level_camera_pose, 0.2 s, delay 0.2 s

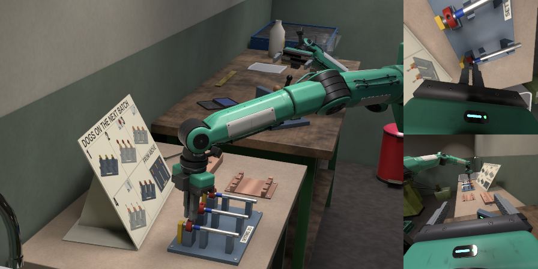R 363 516 2363, -39 7 -92, -92 -7 39, 110. L 13 717 1455, 0 100 0, 66 0 -75, 8. Base. Camera 812, 2 33 94, 100 -6 0
R591629841461507408408493539110 L503679614500600500566500425008 B500500500

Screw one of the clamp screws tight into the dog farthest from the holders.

L503679614500600500582500443026
